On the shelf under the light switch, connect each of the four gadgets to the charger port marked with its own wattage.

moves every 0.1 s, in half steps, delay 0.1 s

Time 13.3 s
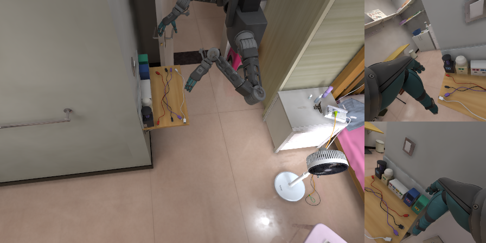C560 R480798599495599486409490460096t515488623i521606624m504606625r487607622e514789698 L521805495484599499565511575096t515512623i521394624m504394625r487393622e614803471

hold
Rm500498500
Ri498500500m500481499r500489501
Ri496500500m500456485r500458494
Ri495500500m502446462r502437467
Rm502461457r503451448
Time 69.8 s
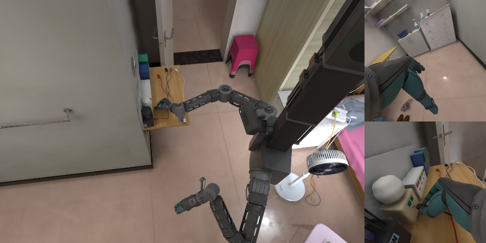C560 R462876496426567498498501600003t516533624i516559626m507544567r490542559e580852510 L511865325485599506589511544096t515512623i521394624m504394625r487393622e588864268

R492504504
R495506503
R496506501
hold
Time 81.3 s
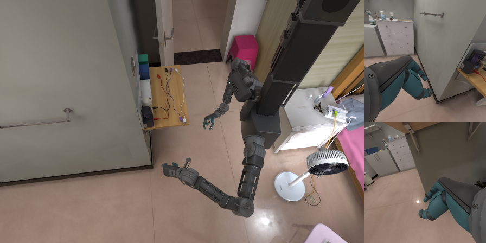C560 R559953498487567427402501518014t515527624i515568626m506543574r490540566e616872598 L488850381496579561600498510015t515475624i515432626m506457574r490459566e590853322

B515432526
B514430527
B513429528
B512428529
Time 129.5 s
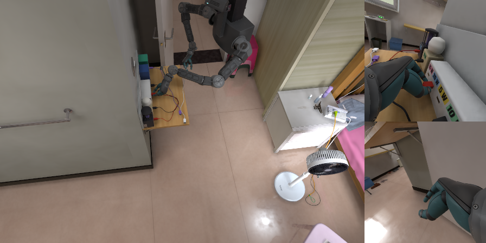C560 R522953656532567433410501457014t515527624i515568626m506543574r490540566e510872771 L453878528426566487484501599006t515469624i516440625m507455563r490457556e572875555

hold
Lt502488497i502511497r500500499
Lt502493498i501506498
Lt501494499i500505499m500501501r500500501
hold
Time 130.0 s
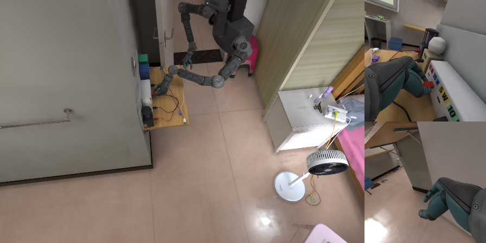C560 R522953656532567433410501457014t515527624i515568626m506543574r490540566e510872771 L454879528426566487484501599007t516469624i516440626m507455563r490457556e572875555

L500500500i501505498m500501502r500501502
L502500501i501506498
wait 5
L503500499
L504500499
hold
Lt500492498i501507498
Lt500491497i501509497m500499499r500499499
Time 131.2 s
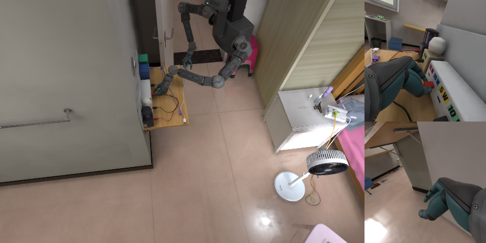C560 R522953656532567433410501457014t515527624i515568626m506543574r490540566e510872771 L454878528426566487484501599006t517469624i516439626m507456565r490458558e572875555

Lt500493498i501507498
L502500501t500498499i500502499m500501500r500501500
Lt500501500i500499500m500501501r500501501
Lt500503500i500497500
L504498501t500505500i500495500
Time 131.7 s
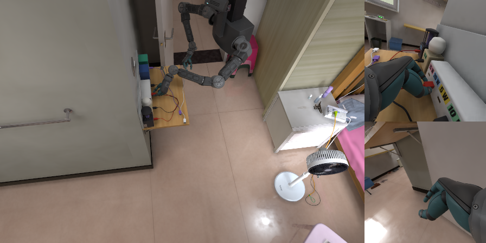C560 R522953656532567433410501457014t515527624i515568626m506543574r490540566e510872771 L454878528426566487484501599008t517470624i515438625m507456565r490458558e572875555

L506492502
L512484502t499501500m500500502r500501503
L520470503500502500500m500500504r500501505e512492483
L529462508500504500500t499499500r500501505
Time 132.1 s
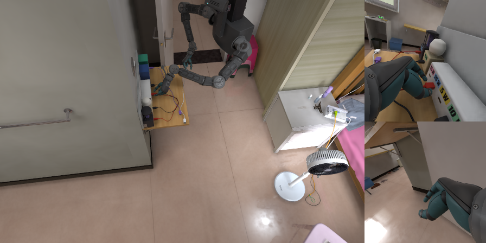C560 R522953656532567433410501457014t515527624i515568626m506543574r490540566e510872771 L456876529426566487484501599014t516474624i515434625m507456566r490459560e573875554

L542464525500514500500r500501504
L552476545501524498500m500500502r500500503
L556492561501532498500r500500502
R502500501 L555502569501536498500m499500502e563522470
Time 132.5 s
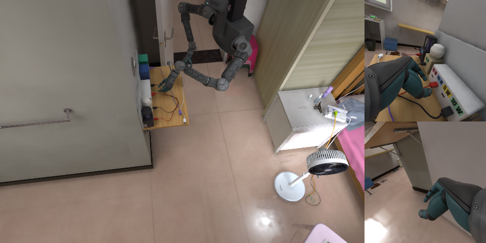C560 R522953656532567433410501457014t515527624i515568626m506543574r490540566e510872771 L465870535425566496496501600013t516473624i515433625m507456570r490460565e580876549

L552508572500538500500m499500502e565518471
L552508572500538500500m500500502
L552508572501538498500m500500502
L552508572501538498500m500500502
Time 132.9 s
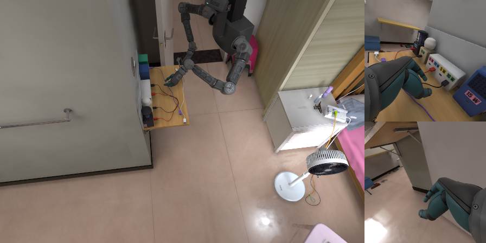C560 R522953656532567433410501457014t515527624i515568626m506543574r490540566e510872771 L476871551427566515521501598013t516473624i516433626m506457572r490460566e593881544

L552508572501540498500m500500502
L552508572503540499500e556502483
L551506570503538499500e554498482
L550508572501538498500e549496485
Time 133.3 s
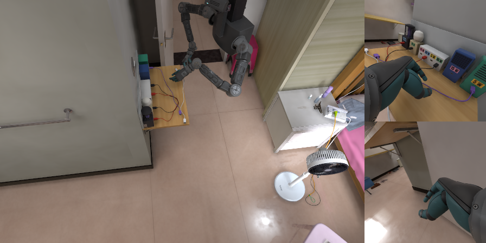C560 R522953656532567433410501457014t515527624i515568626m506543574r490540566e510872771 L487873566434567535547500588013t516473624i516433625m506457574r490460566e604883540

L550508572500538500500
L550508572500538500500
L548508571501538498500
L547506568501536498500
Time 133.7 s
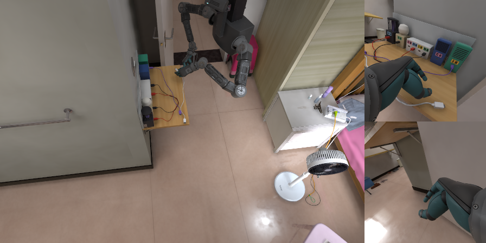C560 R522953656532567433410501457014t515527624i515568626m506543574r490540566e510872771 L498874582446567551568500573013t516473624i516433625m506457574r490460566e614883538

L539506555503530499500
L528504541502522501500
L514502522500512500500
hold
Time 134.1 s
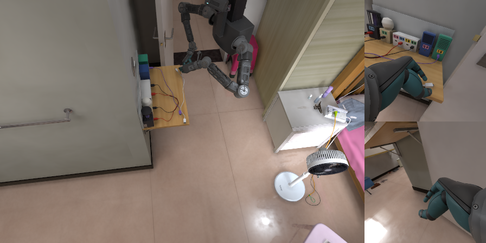C560 R522953656532567433410501457014t515527624i515568626m506543574r490540566e510872771 L505875593456567561581500559013t516473624i516433625m506457574r490460566e619882537

hold
hold
hold
L492506499500502500500
L481514500500504500500
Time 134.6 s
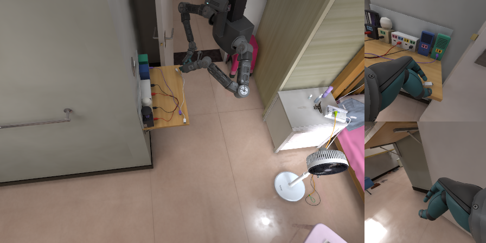C560 R522953656532567433410501457014t515527624i515568626m506543574r490540566e510872771 L505875593457567561581500558013t516473624i516433625m506457574r490460566e619882537

L468522500500506500500
L460528499500506500500
L460532499502506501500
L466534499502506501500
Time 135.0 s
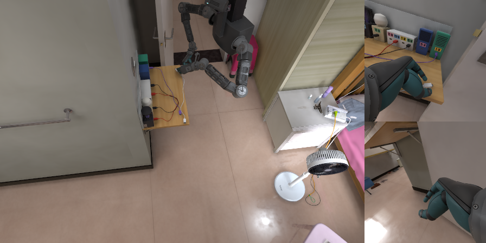C560 R522953656532567433410501457014t515527624i515568626m506543574r490540566e510872771 L500879593459567562583500555013t516473624i516433625m506457574r490460566e615884539

L479530499
L492524499
L498518499
L500516500
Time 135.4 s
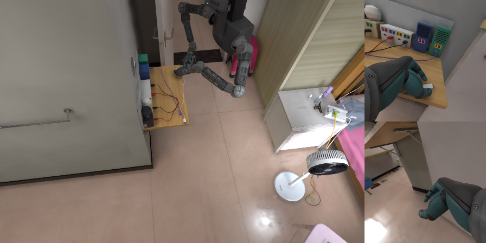C560 R522953656532567433410501457014t515527624i515568626m506543574r490540566e510872771 L495885593461566564585499553013t516473624i516433625m506457574r490460566e613886541

hold
Lt499500500
hold
Li499499500
Lt499495500i500505500
hold
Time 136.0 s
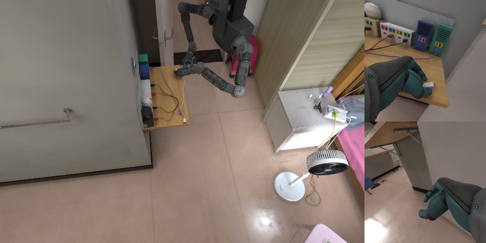C560 R522953656532567433410501457014t515527624i515568626m506543574r490540566e510872771 L495887593461566564585499553013t516473624i516434625m506457574r490460566e614887541

Lt499495500i500505500
Lt499495500i500506500
Lt499495500i500506500
Lt499495500i501507500
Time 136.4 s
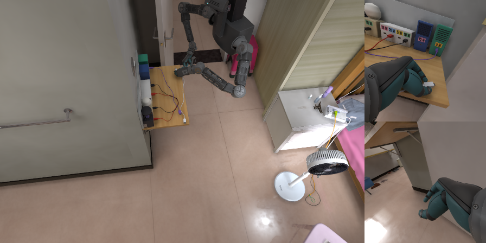C560 R522953656532567433410501457014t515527624i515568626m506543574r490540566e510872771 L495887593461566564585499553006t516468625i516439626m506457574r490460566e614887541

Lt499497499i500504499
L502504501t499493497i501508497m500500499r500500499
Lt500489496i502512495m500500497r500500497
Lt500488496
